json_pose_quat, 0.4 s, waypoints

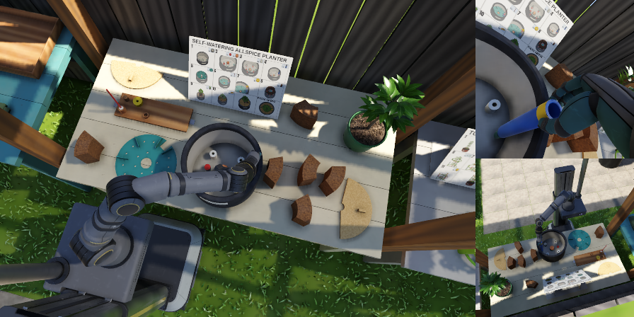R 446 -404 251, 3 0 -100, 94 -35 2, 24, tips 13 21 104, 18 58 105, 3 58 105. Base. Camera 128 -434 1395, 27 7 -96, 23 -97 0
{"arm": {"position": [0.446, -0.404, 0.251], "rotation": [0.009, 0.821, 0.570, 0.009], "gripper": 0.024, "thumb": [0.013, 0.021, 0.104], "index": [0.018, 0.058, 0.105], "middle": [0.003, 0.058, 0.105]}, "base": [0.000, 0.000, 0.000]}

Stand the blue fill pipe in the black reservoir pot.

{"arm": {"position": [0.445, -0.403, 0.242], "rotation": [0.003, 0.821, 0.570, 0.006], "gripper": 0.009, "thumb": [0.015, 0.041, 0.098], "index": [0.017, 0.047, 0.102], "middle": [0.003, 0.051, 0.102]}}
